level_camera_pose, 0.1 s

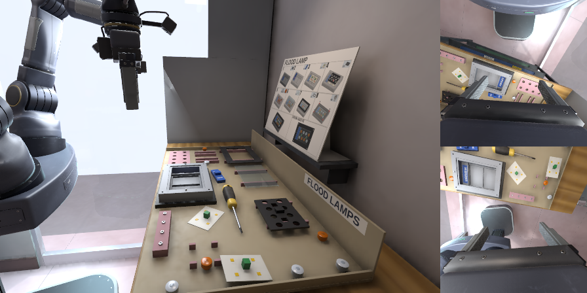R -185 48 464, 0 100 0, 41 0 -91, 110. L -280 69 740, 0 100 0, -41 0 91, 110. Base. Camera 365, 1 30 95, 100 -2 0
R454512366500600500541500409110 L430517435500600500459500591110 B500500500

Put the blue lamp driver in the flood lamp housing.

hold
